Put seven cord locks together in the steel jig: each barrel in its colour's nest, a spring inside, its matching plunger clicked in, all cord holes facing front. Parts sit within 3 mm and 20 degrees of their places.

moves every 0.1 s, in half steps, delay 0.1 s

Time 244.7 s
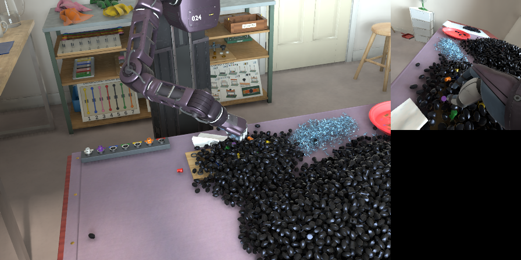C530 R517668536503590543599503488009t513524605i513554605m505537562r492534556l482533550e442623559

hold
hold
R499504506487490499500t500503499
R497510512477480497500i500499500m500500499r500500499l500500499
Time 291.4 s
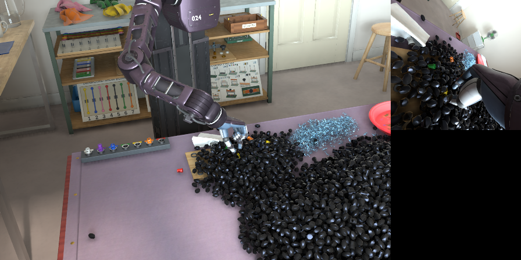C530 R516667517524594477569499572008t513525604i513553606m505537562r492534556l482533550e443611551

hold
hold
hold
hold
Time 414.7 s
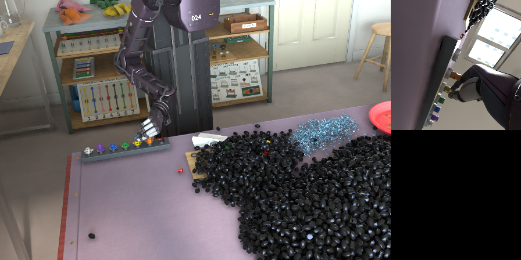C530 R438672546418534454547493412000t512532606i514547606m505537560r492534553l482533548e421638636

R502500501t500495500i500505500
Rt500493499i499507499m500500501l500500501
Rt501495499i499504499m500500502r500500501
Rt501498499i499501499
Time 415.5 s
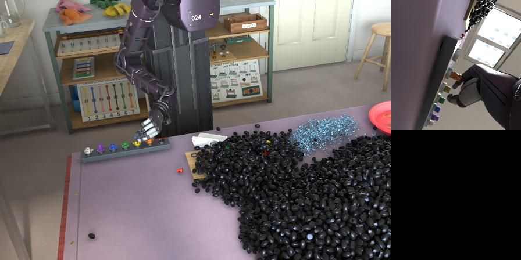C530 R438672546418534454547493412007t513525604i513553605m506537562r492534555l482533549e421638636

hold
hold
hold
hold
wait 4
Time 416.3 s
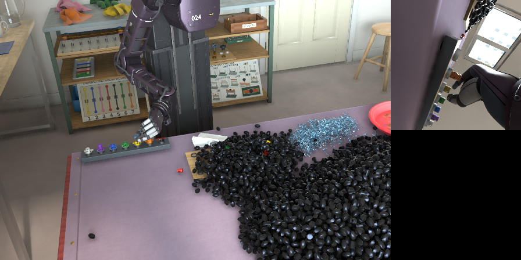C530 R438672546418534454547493412006t513526605i513552605m506537562r492534555l482533550e421638636

hold
hold
hold
hold
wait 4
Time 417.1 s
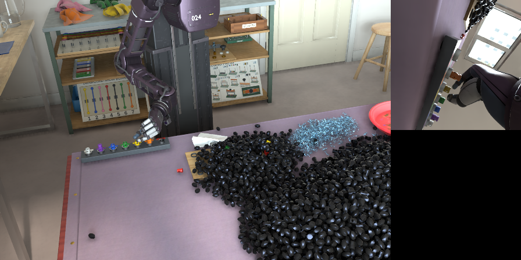C530 R438672546418534454547493412006t513526605i513552605m506537562r492534555l482533550e421638636

hold
hold
hold
hold
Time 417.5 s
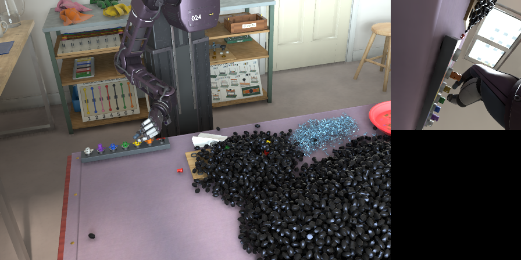C530 R438672546418534454547493412006t513526605i513552605m506537562r492534555l482533550e421638636

hold
hold
hold
hold
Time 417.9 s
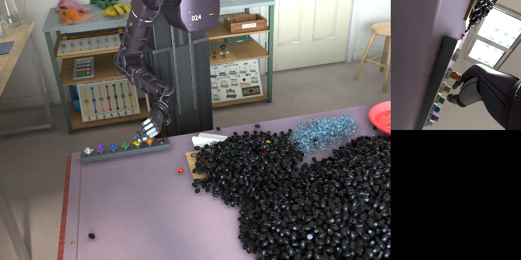C530 R438672546418534454547493412006t513526605i513552605m506537562r492534555l482533550e421638636

hold
hold
hold
hold
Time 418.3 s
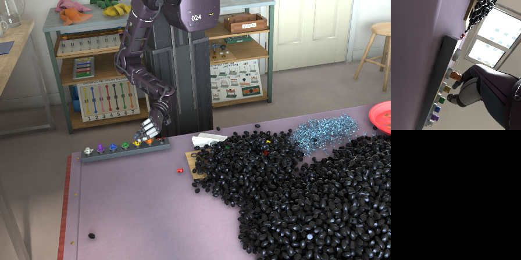C530 R438672546418534454547493412006t513526605i513552605m506537562r492534555l482533550e421638636

hold
hold
hold
hold
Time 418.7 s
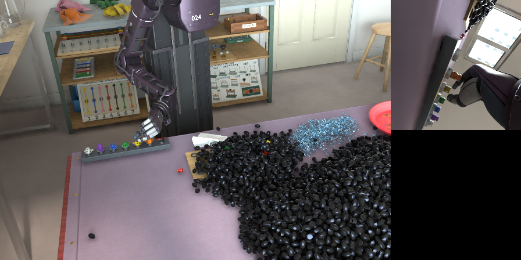C530 R438672546418534454547493412006t513526605i513552605m506537562r492534555l482533550e421638636

hold
hold
hold
hold
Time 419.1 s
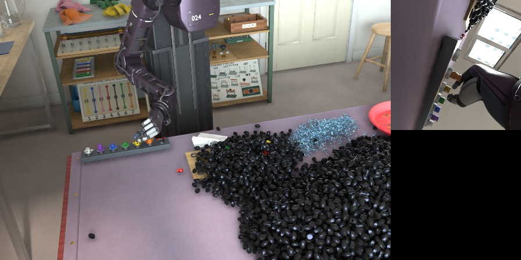C530 R438672546418534454547493412006t513526605i513552605m506537562r492534555l482533550e421638636

hold
hold
hold
hold
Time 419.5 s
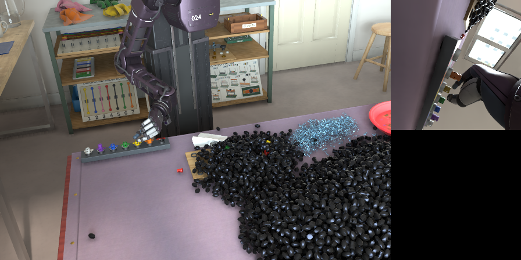C530 R438672546418534454547493412006t513526605i513552605m506537562r492534555l482533550e421638636

hold
hold
hold
hold
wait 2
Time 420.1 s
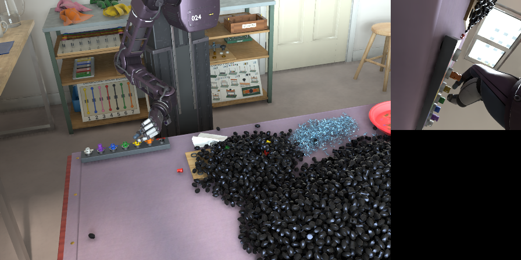C530 R438672546418534454547493412006t513526605i513552605m506537562r492534555l482533550e421638636

hold
hold
hold
hold
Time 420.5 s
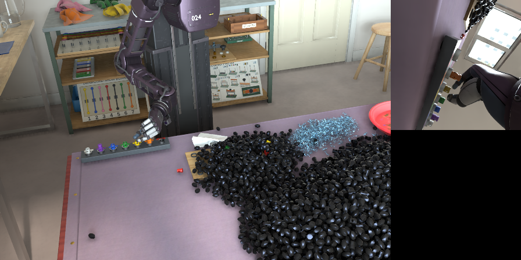C530 R438672546418534454547493412006t513526605i513552605m506537562r492534555l482533550e421638636

hold
hold
hold
hold
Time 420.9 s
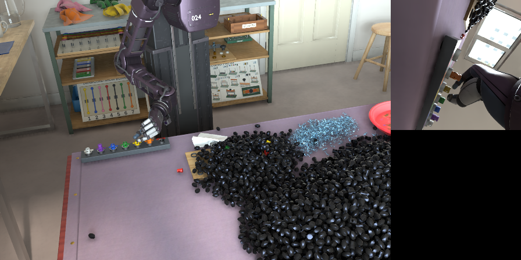C530 R438672546418534454547493412006t513526605i513552605m506537562r492534555l482533550e421638636

hold
hold
hold
hold
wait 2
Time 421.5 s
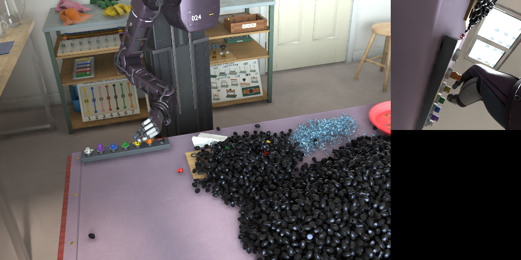C530 R438672546418534454547493412006t513526605i513552605m506537562r492534555l482533550e421638636

hold
hold
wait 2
R503492499
R503484499
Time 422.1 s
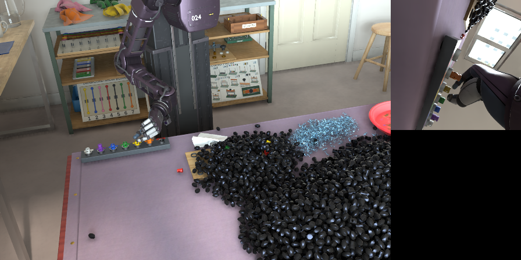C530 R438671546418534454547493412006t513526605i513552605m506537562r492534555l482533550e421638636

R502474501
R503466499t500499500i500501500
R512456488503500497500
R526452474507496494500e500508470
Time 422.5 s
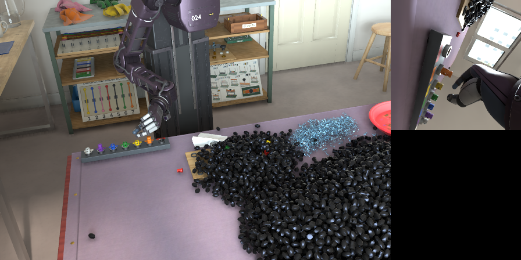C530 R438665545418535454547493412007t513525605i513553605m506537562r492534555l482533550e420638636

R550460449509494493500e514522441
R569474429512492492500e540534421
R579486416513492490500e571540424
R584492414514490488500e580534423
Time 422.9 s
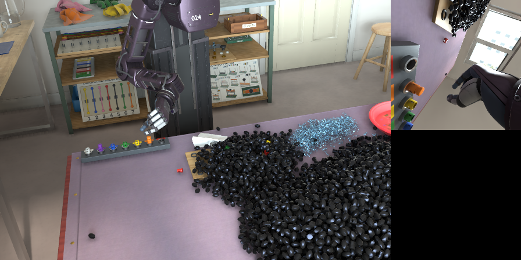C530 R450660532423543453551497414008t512525605i513553605m506537562r492534555l482533550e428644622

R583494418514490488500e571524415
R583496418514490488500
R583498418514490487500
R585498419514488487500
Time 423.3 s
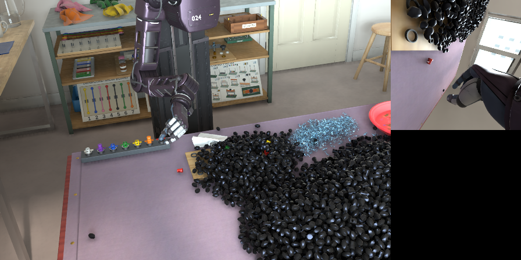C530 R467659515430554453556501417008t512525605i513553605m506537562r492534555l482533550e443647604

R585496423514488487500
R587496424517488486500e555476411
R590498427518488484500e555470411
R591498430518488484500
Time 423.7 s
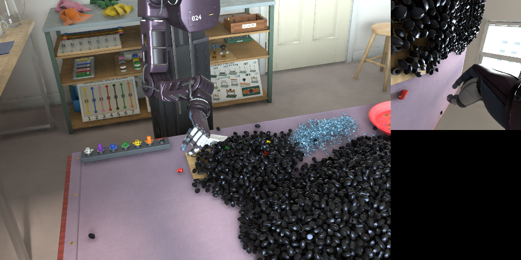C530 R485659499439565455563505422008t512525605i513553605m506537562r492534555l482533550e455643586

R595498436519486482500
R600496443521484481500e560450426
R601498456525482478500e543442425
R601498471527482477500e534440430
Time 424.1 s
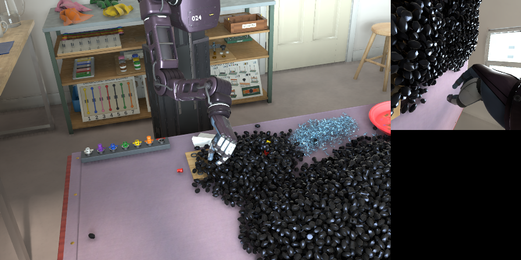C530 R505659487452578460571508430008t512525605i513553605m506537562r492534555l482533550e467633571

R594498494528482475500e525448446
R585496519528482475500e516462463
R574498545528482475500e509482484
R566500565528482475500e498496495
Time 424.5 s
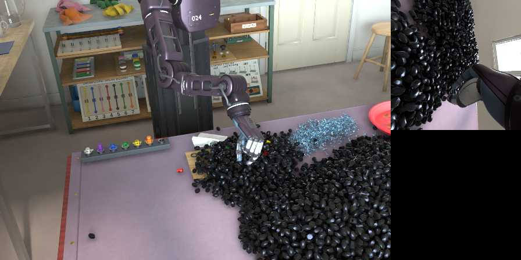C530 R523659490470591472580508441008t512525605i513553605m506537562r492534555l482533550e471625562

R559500586528480475500e492512509
R550500597527482477500e483520514
R543506608526482479500e478526521
R535514606526484480500e480530526
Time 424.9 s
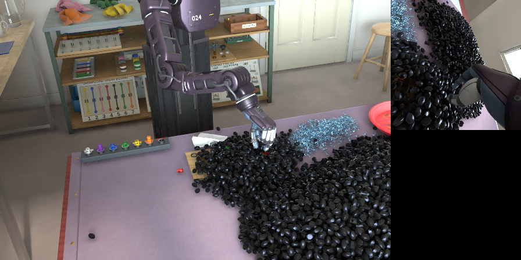C530 R535659508488598486588504453008t512525605i513553605m506537562r492534555l482533550e469628565

R528530588525486482500
R518544566522488483500
R510548537
R502542516
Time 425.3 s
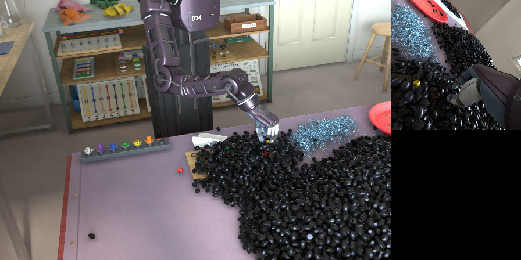C530 R539666522499600499592500461008t512525605i513553605m506537562r492534555l482533550e466633571

R500526504
hold
hold
R501498503
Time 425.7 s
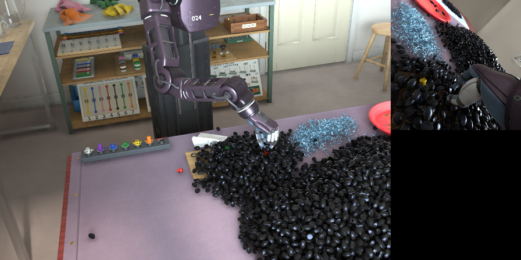C530 R539670522500600500592500461008t512525605i513553605m506537562r492534555l482533550e466634572

hold
hold
hold
R500498504
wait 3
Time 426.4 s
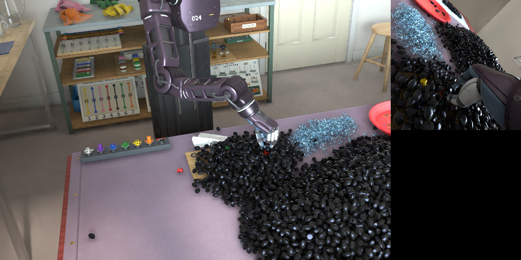C530 R539669523500600500592500461008t512525605i513553605m506537562r492534555l482533550e466634572

hold
hold
hold
hold
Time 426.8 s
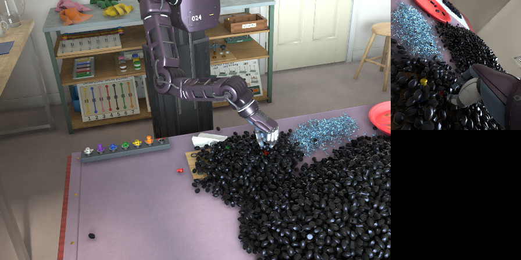C530 R539669523500600500592500461008t512525605i513553605m506537562r492534555l482533550e466634572

hold
hold
hold
hold
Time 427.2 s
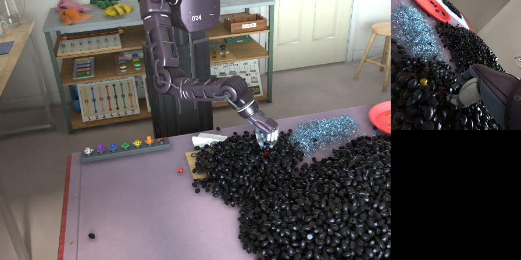C530 R539669523500600500592500461008t512525605i513553605m506537562r492534555l482533550e466634572

hold
hold
hold
hold
hold
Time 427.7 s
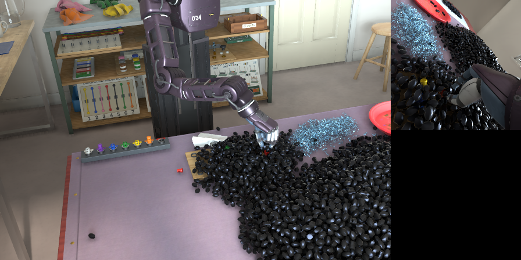C530 R539669523500600500592500461008t512525605i513553605m506537562r492534555l482533550e466634572

hold
hold
hold
hold
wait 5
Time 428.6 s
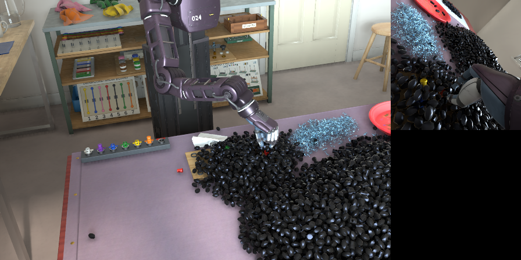C530 R539669523500600500592500461008t512525605i513553605m506537562r492534555l482533550e466634572

hold
hold
hold
hold
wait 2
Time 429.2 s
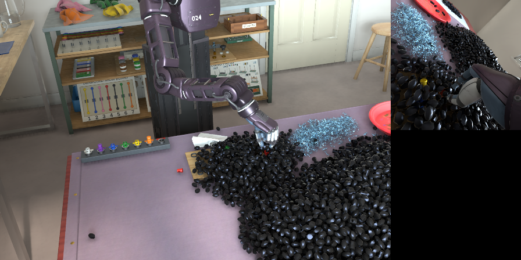C530 R539669523500600500592500461008t512525605i513553605m506537562r492534555l482533550e466634572

hold
hold
R503502512t500502500
R506506522501498498500t500503500i500499500m500500499r500500499l501500500e492504503
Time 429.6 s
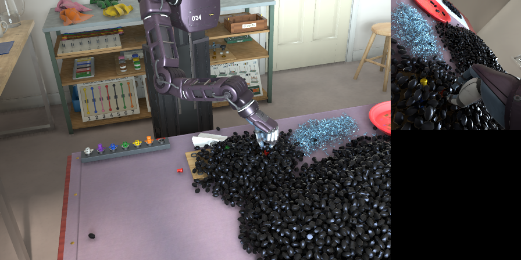C530 R539670523500600500592500461008t513525605i513553605m506537562r492534555l482533550e466634572

R507508529t500503500i500497500m499500500r499500500e488504502
R508508527i500499500e488502502
R506510518i500498500m500500501r500500501
R501512507t500503500m501500500r500501500
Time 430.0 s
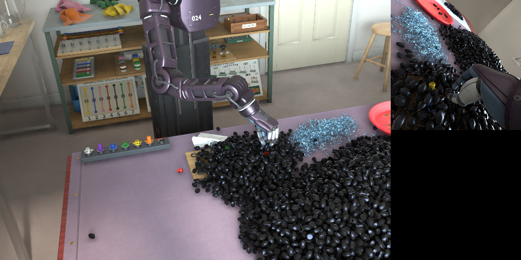C530 R541671528500600500592500462004t513528605i513552605m505537562r491533555l482533550e464635573

R497510497t500501500
R497504488t500503499m500500499r500500499
R494500482t500499500m499500500r500500501
R493500482
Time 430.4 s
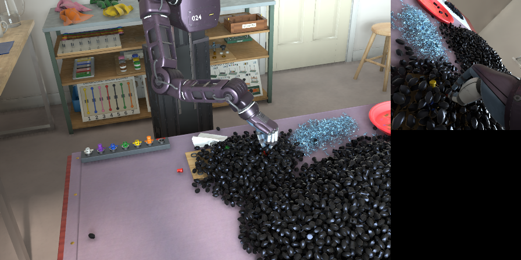C530 R540673526500600500592500462001t513530604i513550605m505537562r492534555l482533550e464634572

R493502482m500500501
R494500482
R494500484
R494500484500500500500
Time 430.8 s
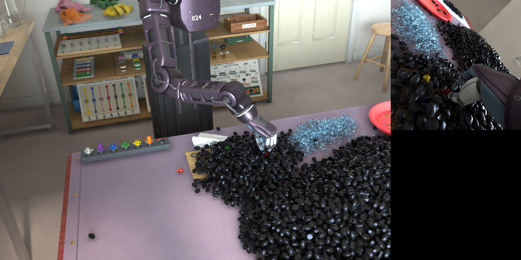C530 R538673522500600500592500462002t513529604i513550605m505537562r492534556l482533550e464633570

R494500484
R494498484t499496500i499503500
R497490492t499495500i499504500
R501480503t499495500
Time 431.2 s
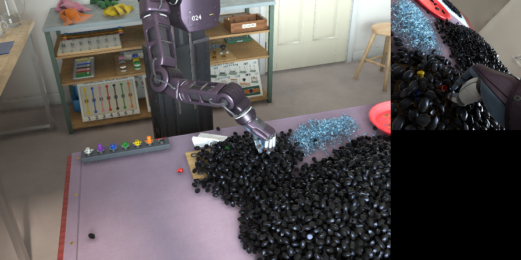C530 R537673519500600501592500462006t513526605i513552605m505537563r492534556l482533550e464632568

R510482517
R513492525t501500500
R510500522t500501500
hold
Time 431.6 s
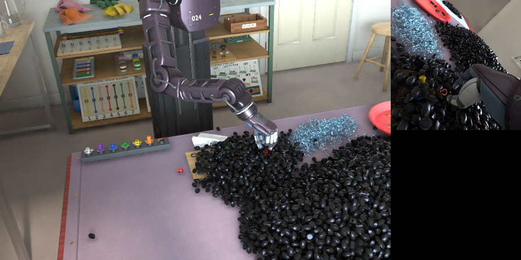C530 R539670522500600500592500462009t513524605i513554605m505537563r492534556l482533550e464633570

R503500503t500501500
hold
hold
hold
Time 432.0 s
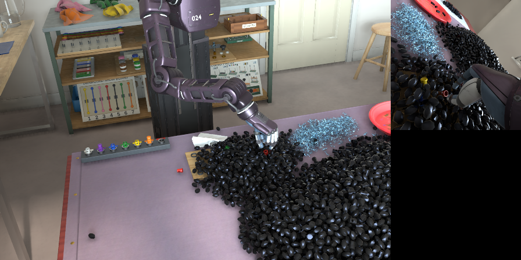C530 R539671522500600500592500462008t512525605i513554605m505537563r492534556l482533550e464633570

R499498502
hold
hold
hold
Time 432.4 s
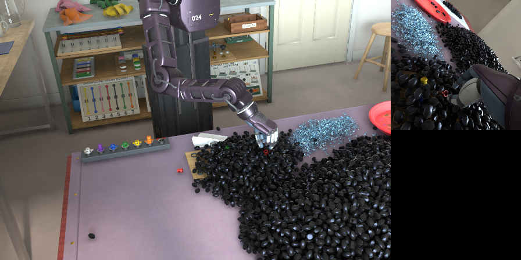C530 R539670522500600500592500462008t512525605i513554605m505537563r492534556l482533550e464633570

hold
hold
hold
R500506504501504498500
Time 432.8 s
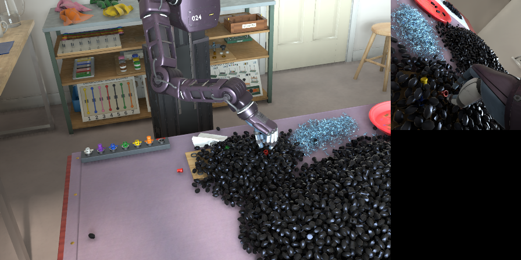C530 R539670522500600500592500462008t512525605i513554605m505537563r492534556l482533550e464633570

R501514507503510497500
R501516507504512495500
R501516507504512495500
R500514504502508496500i500499500
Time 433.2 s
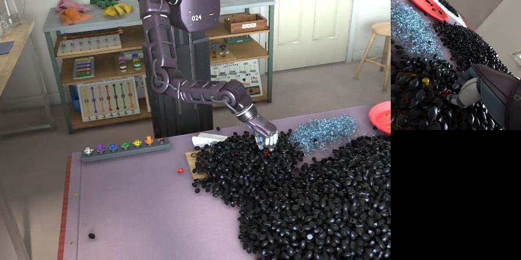C530 R539673523503600503589498455008t512525605i513554605m505537563r492534556l482533550e464635572

R500512504
R501510503
R502510501i500501501
R502510501t501500500
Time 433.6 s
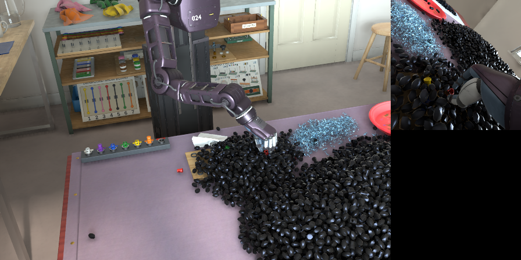C530 R539676523504600503589498454007t512525604i513553605m505537563r492534556l482533550e464635573

R501508503
hold
hold
Rt502499500
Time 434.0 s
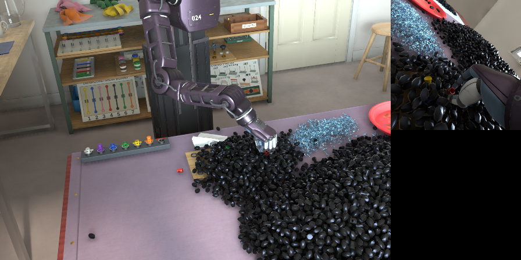C530 R539676523504600503589497454007t511526604i513553606m505537563r492534556l482533550e464635573

Rt503499500
Ri499501499
R501504503t503500501i499500500
Rt503500501i499500500
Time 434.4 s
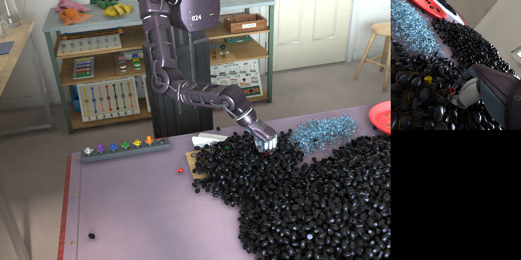C530 R539676523504600503589497454007t512525604i513553605m505537563r492534556l482533550e464635573

R502506505
hold
Rt502500500i500500499
Rt501504500i500496500
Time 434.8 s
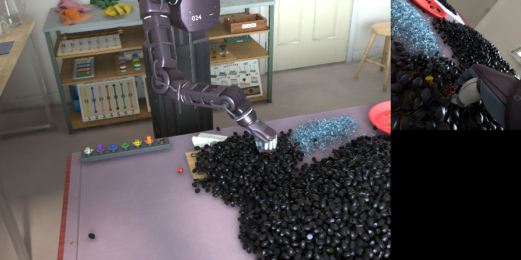C530 R539677524504600503589498454006t513526605i513552605m505537563r492534556l482533550e464635573

Rt500506500i501495500
Rt499505500
Rt500503499r500500499
Rt500503499i500497499m500500499
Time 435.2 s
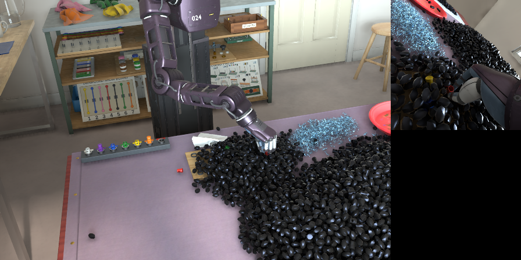C530 R539677524504600503589498454000t512530605i514549606m505537563r492534556l482533550e464635573

Ri500497499m500500498r500500498l500500499
hold
hold
Rm500500499r500500499
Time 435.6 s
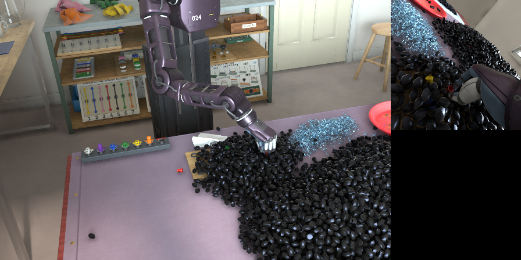C530 R539677524504600503589498454000t512531604i513548605m505537561r492534554l482533549e464636573

Rt501501500i500499500
Rt501497500i500502500m500499500r500500501
Rt500494500i499505500m500500501l500500501
Rt500494500i499506500m500500502r500500502
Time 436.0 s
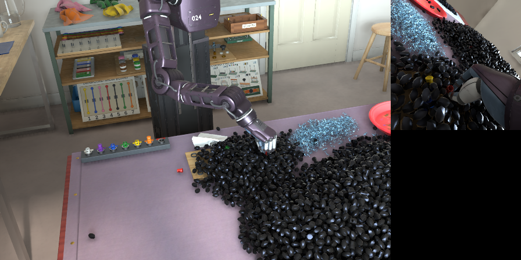C530 R539677524504600503589498454001t512529604i513549605m505537561r492534554l482533549e464635573

Rt500494500i499506500r500500501l500500501
Rt501495500i499505500
R502500501
hold
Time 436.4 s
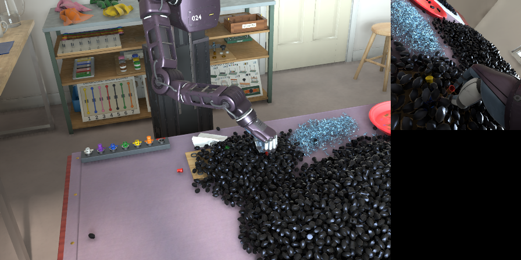C530 R539677524504600503589498454009t512524604i513554605m505537562r492534555l482533550e464635573

Rt501499501i500503501
hold
hold
hold
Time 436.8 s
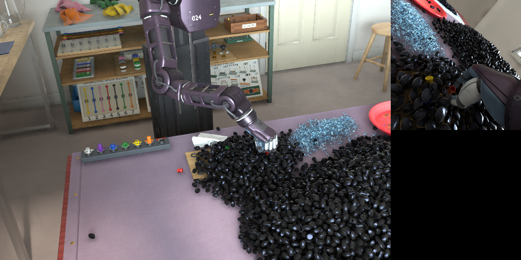C530 R539677524504600503589498454011t513523605i513555605m505537562r492534555l482533550e464635573

Rt500501500i499501500
hold
Rt499501500
hold
